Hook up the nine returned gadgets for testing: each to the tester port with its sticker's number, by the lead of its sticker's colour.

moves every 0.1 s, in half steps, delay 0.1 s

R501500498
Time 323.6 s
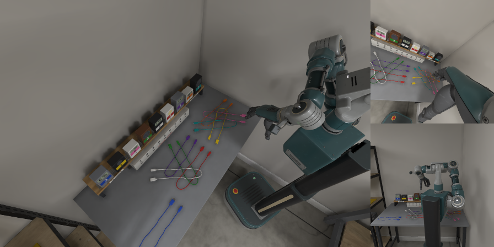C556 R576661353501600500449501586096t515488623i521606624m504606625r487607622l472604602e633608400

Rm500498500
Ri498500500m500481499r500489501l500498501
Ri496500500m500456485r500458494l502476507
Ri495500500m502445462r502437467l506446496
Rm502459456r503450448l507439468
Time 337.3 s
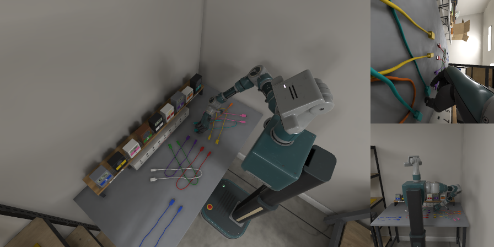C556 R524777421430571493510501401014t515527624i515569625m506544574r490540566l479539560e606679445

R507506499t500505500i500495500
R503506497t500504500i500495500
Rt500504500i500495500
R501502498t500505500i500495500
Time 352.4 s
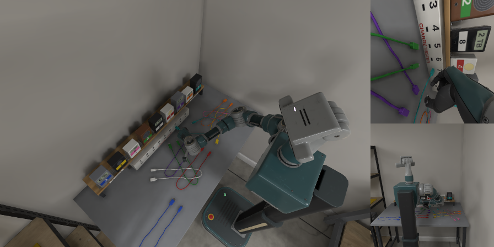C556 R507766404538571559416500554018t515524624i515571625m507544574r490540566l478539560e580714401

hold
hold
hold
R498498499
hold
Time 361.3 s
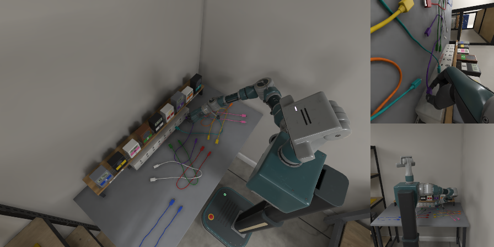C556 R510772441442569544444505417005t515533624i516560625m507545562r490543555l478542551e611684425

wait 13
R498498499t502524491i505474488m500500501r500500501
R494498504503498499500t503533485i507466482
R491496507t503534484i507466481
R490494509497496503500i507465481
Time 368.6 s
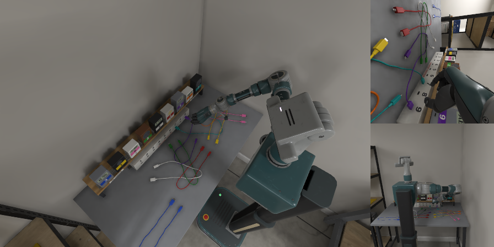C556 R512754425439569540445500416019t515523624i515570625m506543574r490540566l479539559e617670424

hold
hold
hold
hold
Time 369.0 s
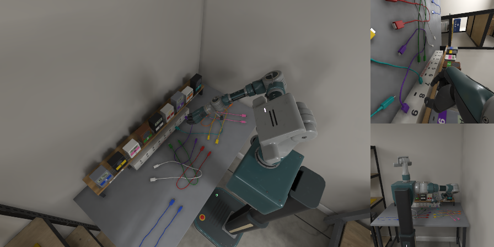C556 R513753426439568540445499417019t515523624i515570625m506543574r490540566l479539559e618670423

hold
hold
hold
hold
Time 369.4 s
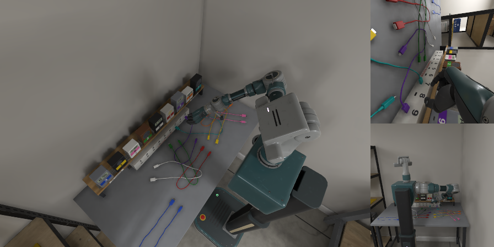C556 R511754426439569540445499417019t515523624i515570625m506543574r490540566l479539559e617670424

hold
hold
R487500478500496500500
R475502455500490500500
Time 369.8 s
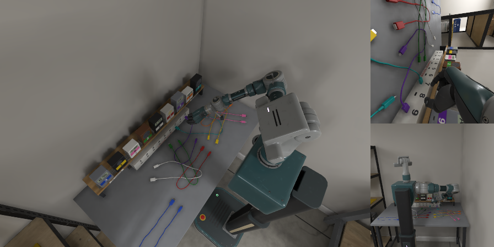C556 R511754426439569540445499417019t515523624i515570625m506543574r490540566l479539559e617670424

R458502427501484498500
R445504405501480498500
R437504393501478498500
R435506388500476500500
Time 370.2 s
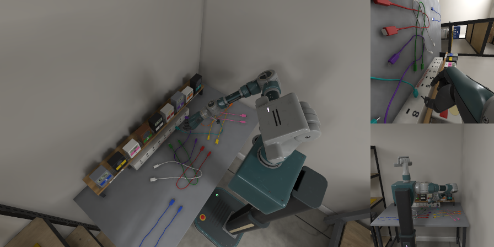C556 R501755409435569532456500410019t515523624i515570625m506543574r490540566l479539559e603671426

R435506388500476500500
R436508386501476498500
R435510388501476498500
R435514388498474499500
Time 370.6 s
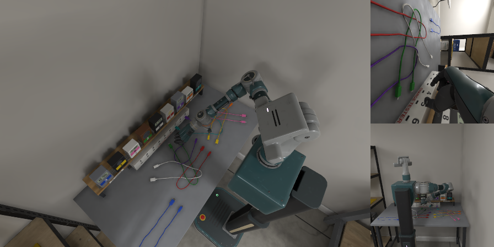C556 R487756385431570520472501404019t515523624i515570625m506543574r490540566l479539559e581673426

R437518389498474499500
R437520389500476500500
R437522389501476498500
R436522390501476498500
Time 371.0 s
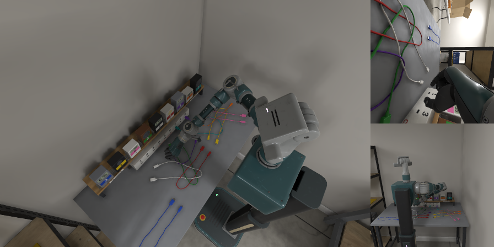C556 R473761362429570507490500400019t515523624i515570625m506543574r490540566l479539559e558677418

R438520396500478500500
R444520402500480500500
R458516423500484500500
R471510448500488500500
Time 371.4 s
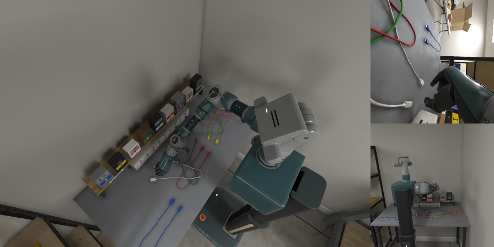C556 R459765340429571496506500400019t515523624i515570625m506543574r490540566l479539559e540681405

R487504473500494500500
hold
hold
hold
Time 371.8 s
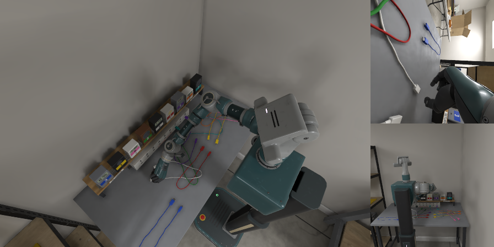C556 R457767335430571493510500401019t515523624i515570625m506543574r490540566l479539559e537682402

R499522497500498500500
R499542497
R499548497500498500500
R499540497
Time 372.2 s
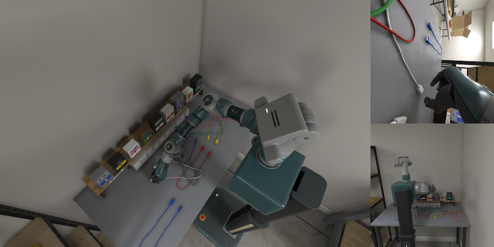C556 R457772335430571492511500401019t515523624i515570625m506543574r490540566l479539559e538688400

R500526496
hold
R501500498
hold
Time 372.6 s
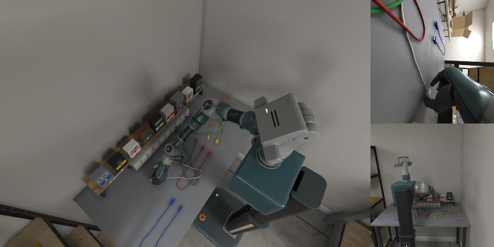C556 R456777335430571492512500401019t515523624i515570625m506543574r490540566l479539559e538691399

Rt500502500i500498500
R503502499502498501500t500504500i500495500
R503506499502496501500
R500506500t500504500i500495500
R501506498500498500500t500503500i500495500
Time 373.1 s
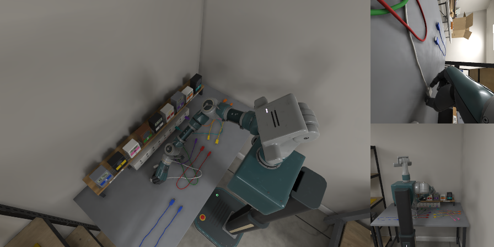C556 R457778335430571491513501401012t516527624i515566625m506544574r490540566l479539559e538691399

Rt500503500i500495500
Rt500503500i500494500
R501502498t500504500i500494500
R501504498t500504500i501493499
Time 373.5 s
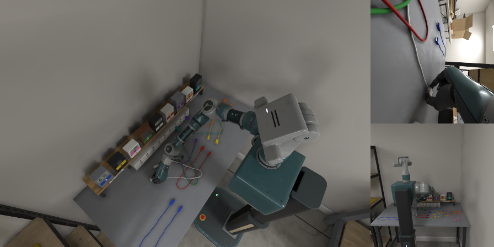C556 R457778335430571490514500401007t515530624i515561626m506544574r490540566l479539559e538692398

Rt500499500i501495499
Rt501506498i502490497m500500499l500500499
Rt502513496i503484494m500500497r500500497l501500497
Rt502518494i504480492
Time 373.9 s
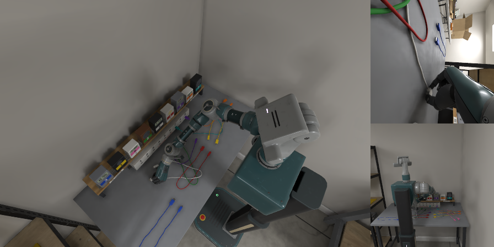C556 R457778335430570490514500401005t515531624i516560626m506544573r490540565l479539558e538692398

Rm500500497r500500497l501501497
Rm500500497r500500497l501500497
R501498498500500500500t502519494i503479491m500500497l500500498
R502486501t503520493i503477490m500500497r500500497l500500498
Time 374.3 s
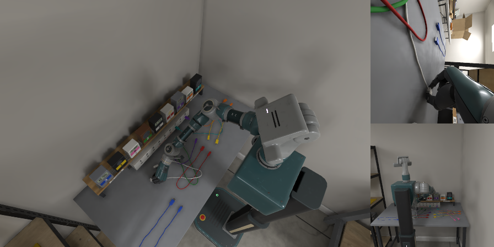C556 R457777335430570490514500401004t515532624i518559626m506544569r490540561l479539555e538692398

R506472507503502499500t503521493m500500497r500500497l500500498
R515454523503506499500t504518494i501481492m500500497l500501498
R527448541500510500500t503512497i502488496m500500497r500501498l500501498
R541456566500518500500t502510498i501490497m500500497r500501498
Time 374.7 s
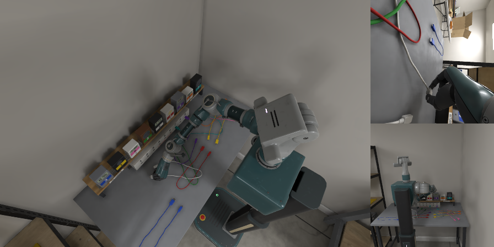C556 R459769340430571493510500401005t515531624i518559626m506544566r490540558l479540552e541684405

R548470584500522500500l500501499
R552480590500524500500t502510497m500501498r499501499
R552486590500524500500l500501499
R551488589502524501500
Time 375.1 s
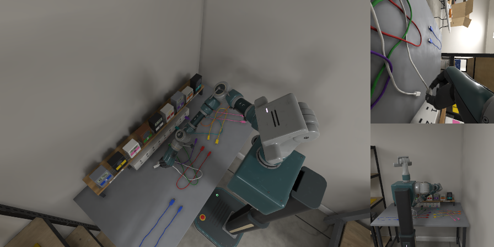C556 R470764359429571505493500400006t516531624i516559626m506545563r490541557l478541551e558679417

R550490591502524501500r500502499
R550492591500524500500
R552494592500524500500
R552496592500524500500
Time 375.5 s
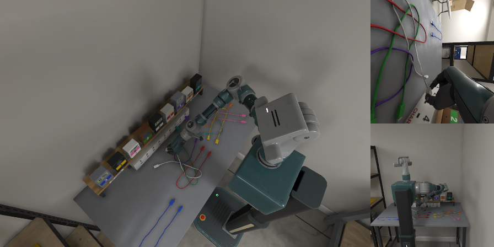C556 R482762380431570518475500403006t516531624i516559626m506545563r490543556l478542551e577678424

R552498592500524500500
R551502589500524500500
R550502591502526501500
R552504592503526499500t499510497
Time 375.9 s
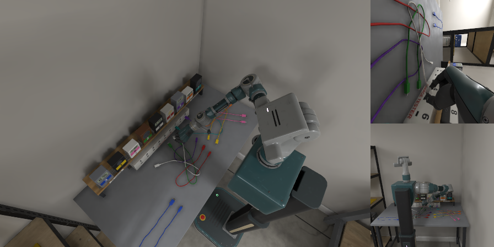C556 R493763400436570530458500409006t517531624i516559626m506545563r490543556l478542551e595678426

R552504592501524498500
R549504588500524500500
R545504582500522500500
R535502563502518501500
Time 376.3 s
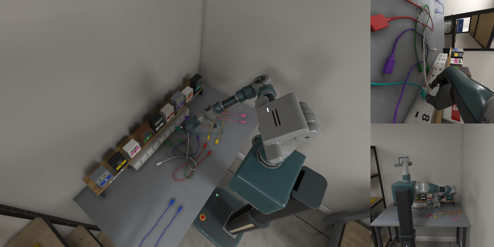C556 R504764420442571541443501418006t516531624i516559626m506545563r490543556l478542551e608678424

R524500542502512501500
R513500520
hold
hold
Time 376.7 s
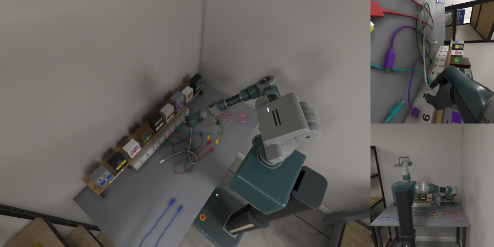C556 R507764426444570544438501421006t516531624i516559626m506545563r490543556l478542551e612678424

hold
hold
R500498496
R498498495
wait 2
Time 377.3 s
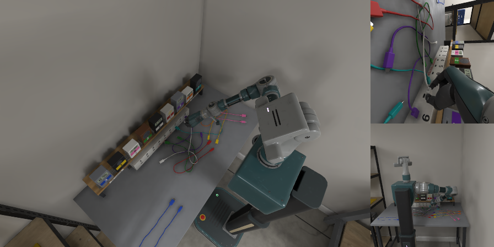C556 R507764426444570544438501421006t516531624i516559626m506545563r490543556l478542551e611678424

hold
R497516497497498501500
R492532499497496503500t500509498
R488536504497496503500i502490497
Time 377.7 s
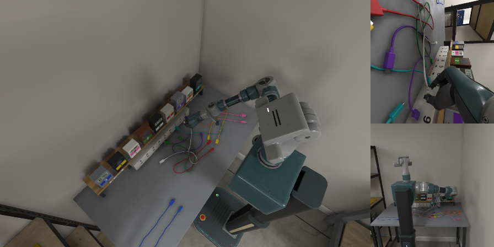C556 R506767426443570542440499420006t516531624i516559626m506545563r490543556l478542551e611682423

R484530507499496502500t500508498
R484518507
R489506506
R494498504500500500500
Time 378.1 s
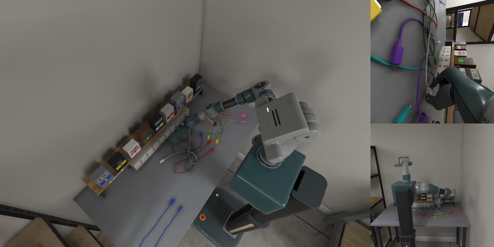C556 R503772428442570541441498419006t516531624i516559626m506545563r490543556l478542551e607686422

hold
hold
hold
R498496499499496497500
R496494500499492497500
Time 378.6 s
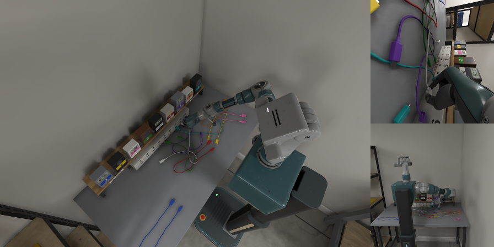C556 R503772428442571540441498419006t516531624i516559626m506545563r490543556l478542551e606685423

R493496501
R496498500
R499498504501500498500
R502498505
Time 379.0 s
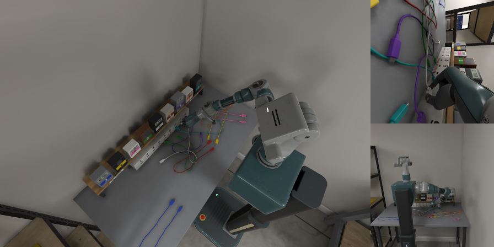C556 R501771429441571538444498417006t516531624i516559626m506545563r490543556l478542551e604684423

R502500505
R501500507
Rt500509498
R497500501503502499500t500511497i501488496
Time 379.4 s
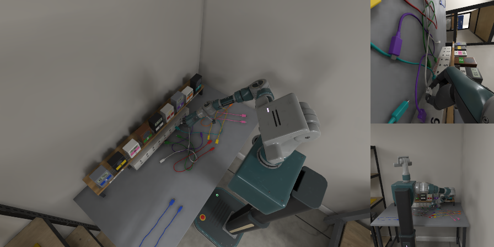C556 R502771430442572538444499417006t515531624i516559626m506545563r490543556l478542551e604684423

R494498500503504499500t501513496i501486495
R492498499t502515495i502484494
Rt502516495i503483494
R496498500t501518494i503481493
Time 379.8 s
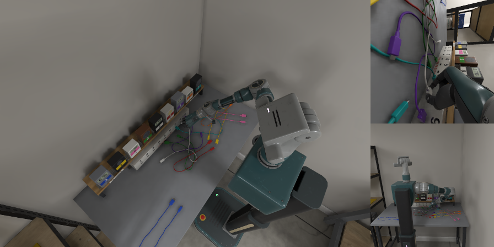C556 R501771430443572539443500418005t516532624i516559626m506545563r490543556l478542551e603684423

hold
hold
Rt501521492i504478490
R491496505502500501500t503532486i507468483l500500501
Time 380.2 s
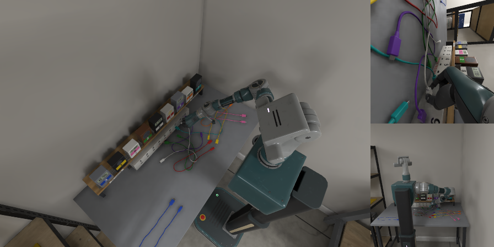C556 R501772430443572539443500418005t516532624i516559626m506545563r490543556l478542551e603684423

R491496507503498499500t504534484i506466481
R491494507499496502500i504465481
R489494511499496504500
R489498511505498498500
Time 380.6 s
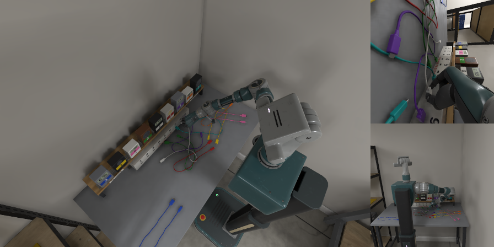C556 R501771430442572538445499417004t516533624i516559626m506545563r490543556l478542551e602684423

R487502510514498491500
R486498509514498491500
R487492512
R490496515495502507500
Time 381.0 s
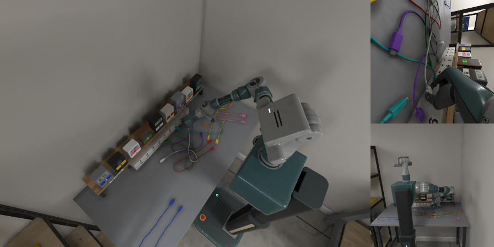C556 R500771430444572541447507415004t518533623i516559626m506545563r490543556l478542551e599680425

R491502518484502513500t499532485l501500500
R491500516489502511500
R490494515500502504500
R487496512510502496500
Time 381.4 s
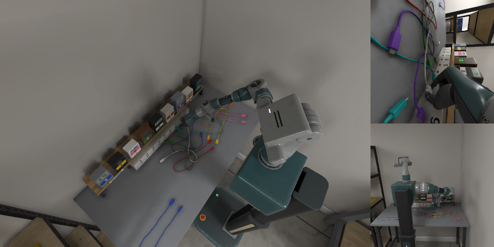C556 R500771431440572535447498415003t518534623i515560626m506545563r490543556l478542551e601684424

R486500514516502491500
R485498516510502497500
R490498515499502502500t499531486i508463480
hold
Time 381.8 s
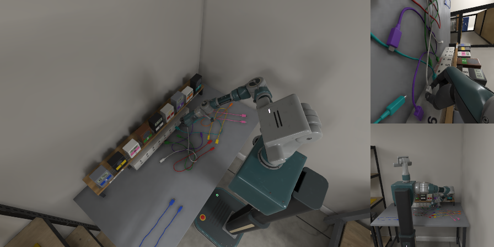C556 R499771431443572539447504415003t518534623i515560626m506545563r490543556l478542551e599682424

R491496512501502503500
R491496512
hold
Rt498531486i508463479
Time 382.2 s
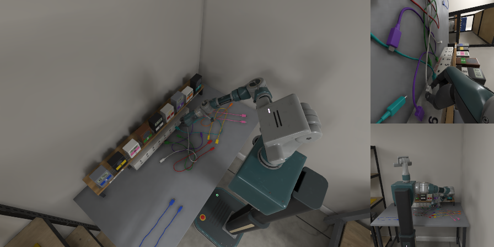C556 R500771431442572538447503415003t518534623i516560626m506545563r490543556l478542551e599682424

R489496511
R488496508
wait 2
R494498504499504502500t497531485
R497498501499506504500
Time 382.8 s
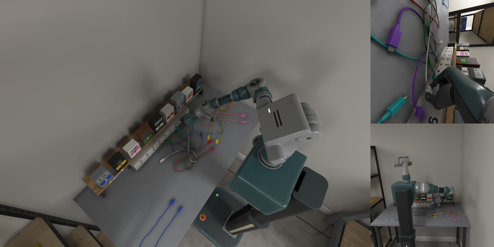C556 R500771431443572539446502416003t518534623i516559626m506545563r490543556l478542551e600683424

R501498498
R501498496499502502500
hold
hold
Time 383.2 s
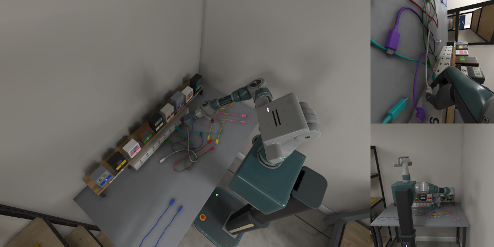C556 R500771431443572539444501417004t516533623i516559626m506545563r490543556l478542551e601683424

Rt499517494i504480492
Rt501500500i500499500
Rt500499500i499501500
Rt499499500i498501500
Rt499498499i499501499
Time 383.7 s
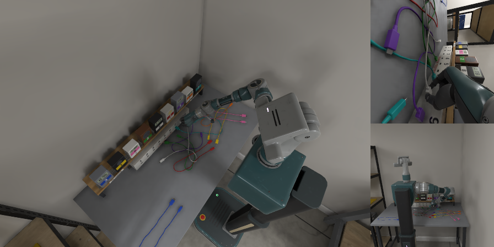C556 R500771431442572539444501417007t517531624i515562626m506545563r490543556l478542551e601683424

Ri500502499
Rt499492500i500508499m500499504r500498504l500499501
Rt499494501r500499503l501498505
Rt499497501i500504500m500499508r500498507l500499504
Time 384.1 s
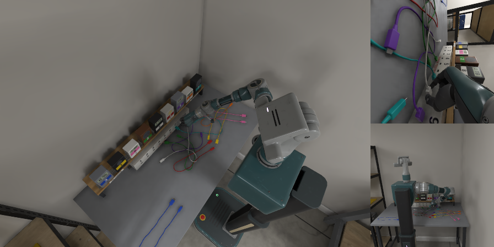C556 R500771431442572539444501417014t516527623i515567625m506544565r490542558l478541552e601683424

Rm500500505r500500504l500499503
R506488491500502500500m500501504r500500504l500500502
R514472482m500500502r500500502
R511460466499512497500m500500502r500500502l500500502
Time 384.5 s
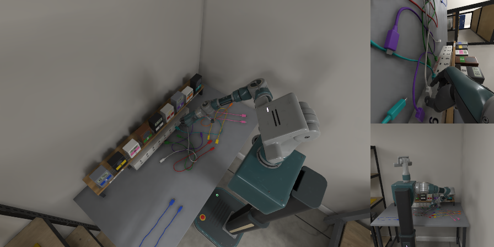C556 R500770430443572539444501417016t515525624i515569626m506544571r490541563l478540556e603681424

R497458447494528493500m500500502
R476466430490546492500m500500502r500499501l500500502
R459476419487562490500m500500502r500499501
R451486414483570489500r500499501l501500501
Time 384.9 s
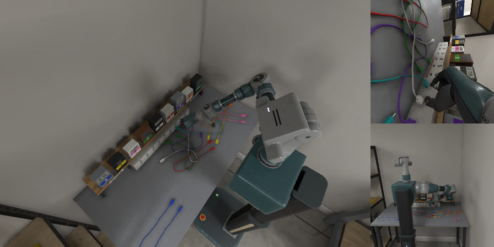C556 R499763419457576548425500434016t515525624i515569626m506544573r490541565l478540558e597675426

R448492415483572489500
R447494416481572493500l501499501
R449498417481574494500e390554467
R448502421479574498500e387558453
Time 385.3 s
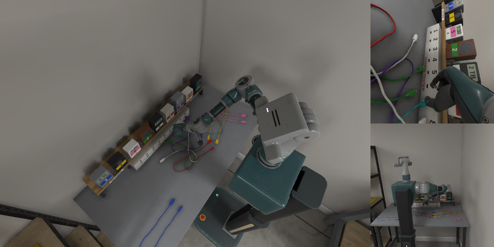C556 R489761401490586551402500481016t515525624i515569626m506544574r490540566l479539560e576684422

R448504421480574501500e392558442
R449508422481572503500e401562430
R449512422483572506500e407560420
R452512425482570508500e419554418
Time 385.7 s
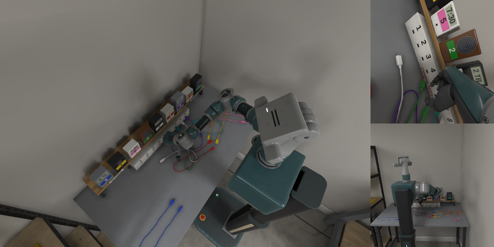C556 R479763384513592537406500534016t515525624i515569626m506544574r490540566l479539560e554697408

R458510432486564509500e431546419
R468510444490552509500e448536430
R477506461493536508500
R485504477496522505500
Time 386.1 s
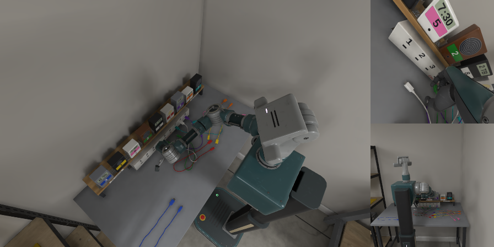C556 R471766370519596520429500570016t515525624i515569626m506544574r490540566l479539560e543704393

hold
R500500496
hold
hold
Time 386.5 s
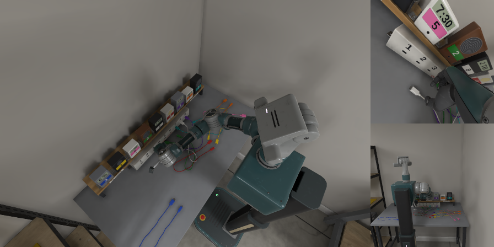C556 R469766368519597517434500575016t515525624i515569626m506544574r490540566l479539560e542705391

hold
hold
R502500501
hold
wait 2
